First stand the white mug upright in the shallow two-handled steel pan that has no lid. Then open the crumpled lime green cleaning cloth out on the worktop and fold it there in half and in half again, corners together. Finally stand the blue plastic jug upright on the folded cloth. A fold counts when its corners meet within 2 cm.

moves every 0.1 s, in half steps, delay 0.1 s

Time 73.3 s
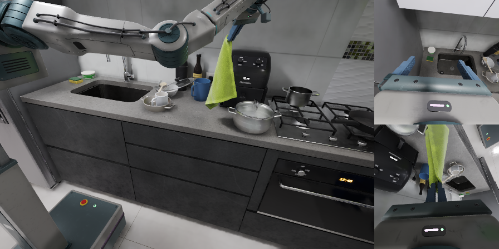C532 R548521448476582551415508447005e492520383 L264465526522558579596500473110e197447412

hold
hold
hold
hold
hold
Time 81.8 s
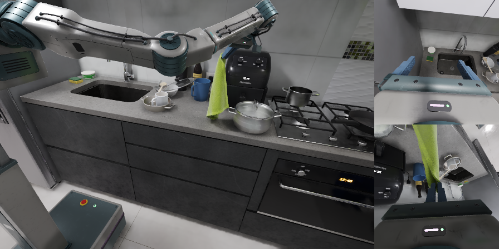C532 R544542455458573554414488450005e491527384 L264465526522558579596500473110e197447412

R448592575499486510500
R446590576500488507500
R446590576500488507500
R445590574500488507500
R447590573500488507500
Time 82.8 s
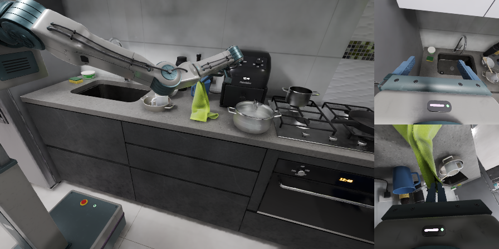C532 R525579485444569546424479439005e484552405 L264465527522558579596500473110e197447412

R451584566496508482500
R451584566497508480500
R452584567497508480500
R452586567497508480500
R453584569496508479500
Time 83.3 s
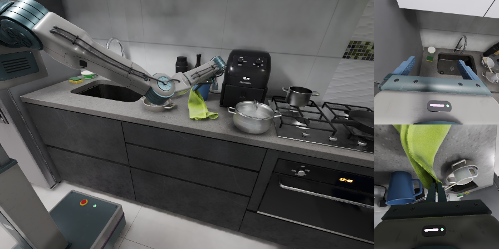C532 R516596499455576546419487443005e478563409 L264465526522558579596500473110e197447412

R454584566498508478500
R456580565499508479500
R456576562502508480500
R458568561506510482500
R462560557508510483500
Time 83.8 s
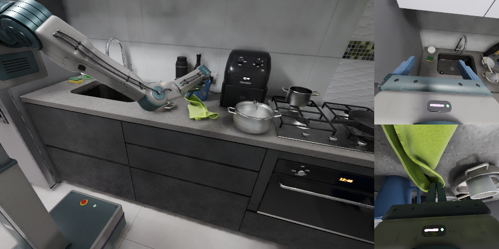C532 R507613512468582547415497447005e469574415 L264465527522558579596500473110e197447412

R465552550512510485500
R472542541511508488500
R479526527509506492500
hold
hold
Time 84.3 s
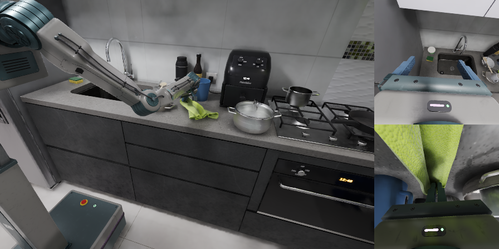C532 R501624523479582554412509453005e461582418 L264465527522558579596500473110e197447412

hold
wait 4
R498498497
hold
hold
R499496498
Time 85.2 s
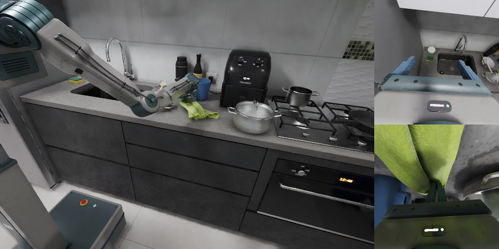C532 R500625523480581554412509453005e461582418 L264465527522558579596500473110e197447412

hold
hold
R499496498500500500536
hold
hold
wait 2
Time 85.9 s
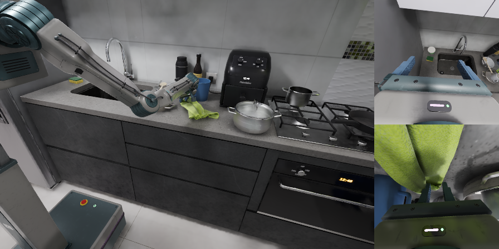C532 R500625523480581554412509453039e461582418 L264465527522558579596500473110e197447412

hold
hold
hold
hold
hold
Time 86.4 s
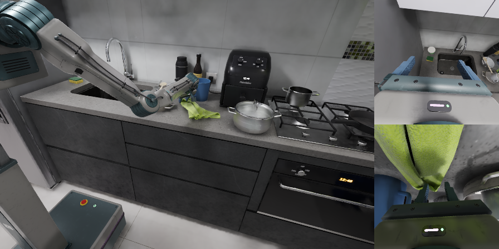C532 R500625523480581554412509453041e461582418 L264465527522558579596500473110e197447412

R500486496
R501466490
R509446480496504498495
R521432466491508496500
R535432450481514493494
R548444437476518491500
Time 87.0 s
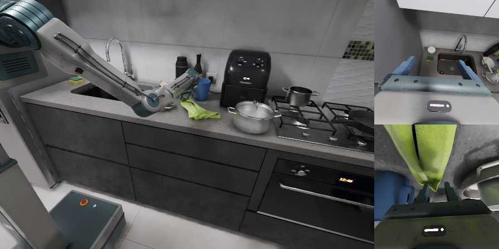C532 R502617520482583553411509455041e464581415 L264465527522558579596500473110e197447412

R557462429469522491500
R564474425466526491500
R567480423464526492500
R568486420462526493500
R569492417464526494500
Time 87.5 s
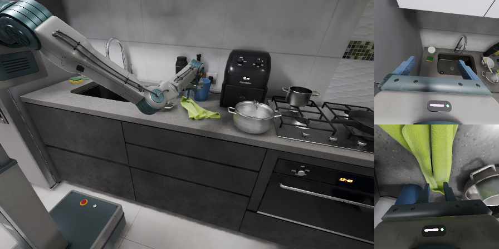C532 R514611506494593536406506468035e470575411 L264465527522558579596500473110e197447412

R566500414462528496500
R565504412463528497500
R565506412463528497500
R559506421467526500500
R550506433471522499500
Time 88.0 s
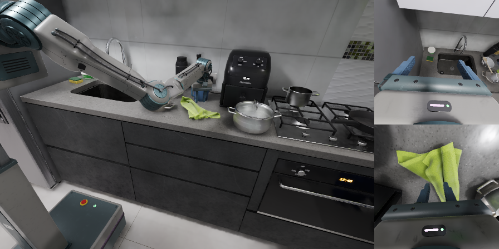C532 R527611489500599512401502485035e473570411 L264465526522558579596500473110e197447412

R536504452479516501500
R520500471
hold
hold
R498496497
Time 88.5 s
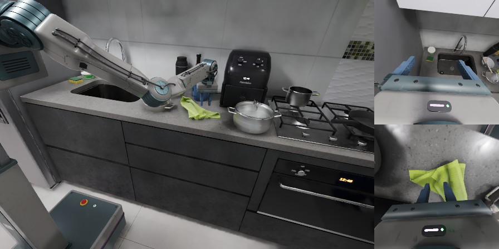C532 R533612482500600500400500493035e474568414 L264465527522558579596500473110e197447412

hold
hold
R498512501500506500500
R498528504500514500500
R497550507500520500500
R497564507500524500500
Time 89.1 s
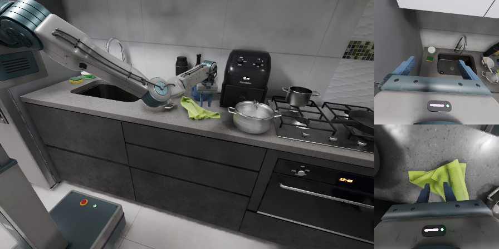C532 R533615482500600500400500497035e474568414 L264465526522558579596500473110e197447412

R497564507500518500500
R498554504500512500500
R498532501
hold
hold
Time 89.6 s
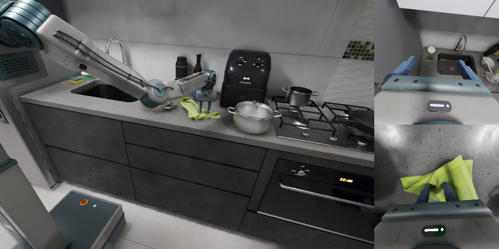C532 R533626483500600500400500507035e471571417 L264465527522558579596500473110e197447412

R498498497499500498490
R498498497499500498490
R499498498500500500490
hold
R499496498500500500490
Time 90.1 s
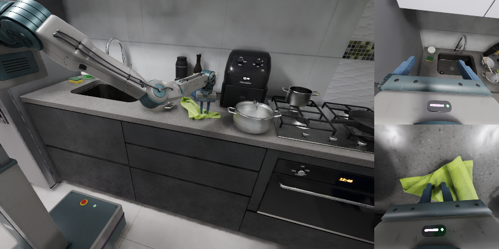C532 R533626483500600500400500507025e471571417 L264465527522558579596500473110e197447412

R499496498500500500490
R499496498500500500490
hold
hold
R497498499500500500492
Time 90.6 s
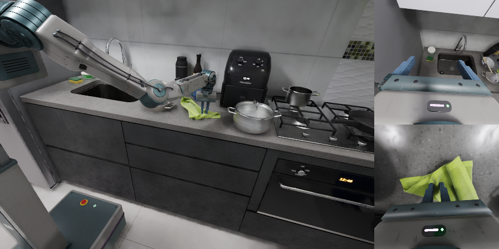C532 R533626483500600500400500507015e471571418 L264465527522558579596500473110e197447412

R497498499500500500493
hold
R498496497
hold
hold
hold
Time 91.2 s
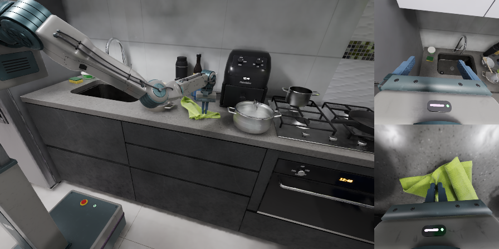C532 R533626483500600500400500507007e471571418 L264465527522558579596500473110e197447412

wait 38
R500472504505500497500
R500444512508500495500
R502412518514500492500
R502390522515500490500
R504378528517500489500
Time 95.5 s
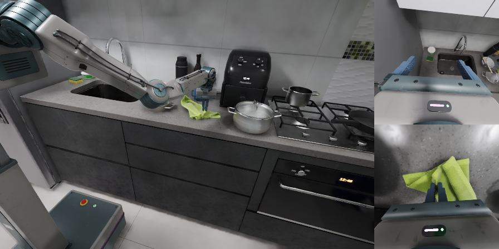C532 R533620485502600503400502507007e472570415 L264465527522558579596500473110e197447412

R508374532519500488500
R518378543519500488500
R528388553520500487500
R544424562522502486500
R556466567524502485500
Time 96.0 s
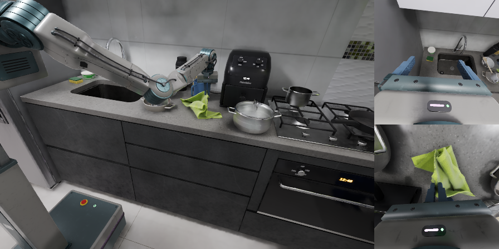C532 R536597492510598515401509508007e476564415 L264465526522558579596500473110e197447412

R557520557524502485500
R553560543522502486500
R547584530520504487500
R543596523519504488500
R538596519517504489500
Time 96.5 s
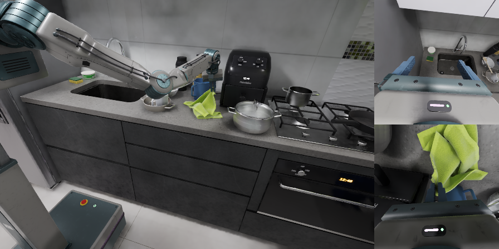C532 R548601503520593531402517512007e475564422 L264465527522558579596500473110e197447412

R534592517517504489500
R529584513515502490500
R524578511514502492500
R519568507511502491500
R516558507509504492500
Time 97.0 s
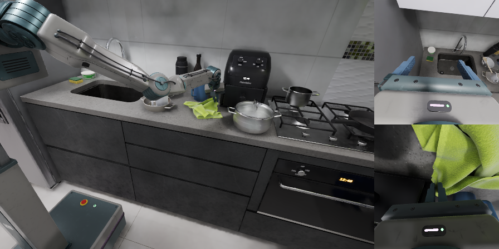C532 R554618507525589539403521515007e472566425 L264465527522558579596500473110e197447412

R509540504
hold
R501504497502500499500
R499498498
hold
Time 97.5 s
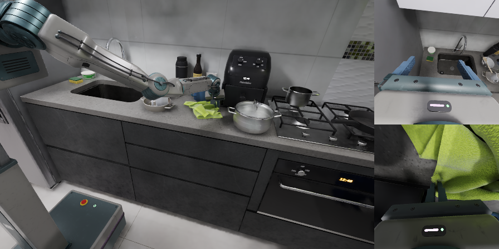C532 R556626508529586542404523518007e471567427 L264465527522558579596500473110e197447412

hold
R499496498500500500523
hold
hold
hold
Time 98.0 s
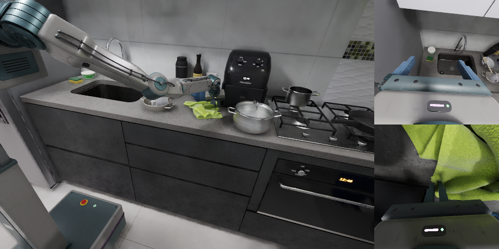C532 R556626508528586542404523517021e471567427 L264465527522558579596500473110e197447412

hold
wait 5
R496494498
R494474494
R491454489500498500503
R488436484498488501500
